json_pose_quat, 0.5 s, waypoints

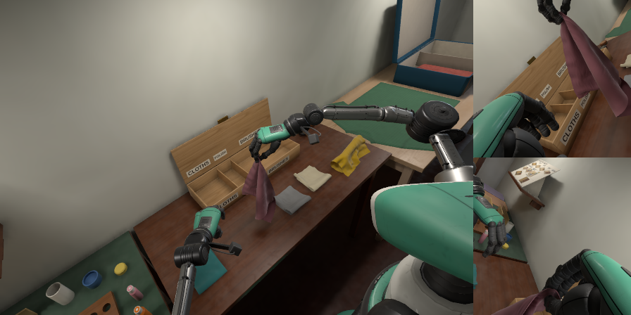R 575 -51 1149, 25 35 -90, 51 75 43, 0, tips 14 46 122, 22 55 125, 4 54 124, -12 51 122, -28 53 109. L 542 168 1027, 28 -29 -92, -65 65 -40, 32, tips 15 -23 124, 21 -70 125, 4 -70 125, -12 -71 122, -28 -73 109. Base. Camera 97 329 1692, 65 -40 -65, -62 -77 -15
{"right": {"position": [0.575, -0.051, 1.149], "rotation": [0.069, 0.289, 0.932, 0.207], "gripper": 0.000, "thumb": [0.014, 0.046, 0.122], "index": [0.022, 0.055, 0.125], "middle": [0.004, 0.054, 0.124], "ring": [-0.012, 0.051, 0.122], "little": [-0.028, 0.053, 0.109]}, "left": {"position": [0.542, 0.168, 1.027], "rotation": [0.074, -0.376, 0.904, -0.189], "gripper": 0.032, "thumb": [0.015, -0.023, 0.124], "index": [0.021, -0.070, 0.125], "middle": [0.004, -0.070, 0.125], "ring": [-0.012, -0.071, 0.122], "little": [-0.028, -0.073, 0.109]}, "base": [0.000, 0.000, 0.000]}

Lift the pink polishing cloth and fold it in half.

{"right": {"thumb": [0.017, 0.059, 0.116], "index": [0.021, 0.045, 0.121], "middle": [0.005, 0.052, 0.123]}, "left": {"position": [0.542, 0.168, 1.028], "middle": [0.004, -0.071, 0.125]}}
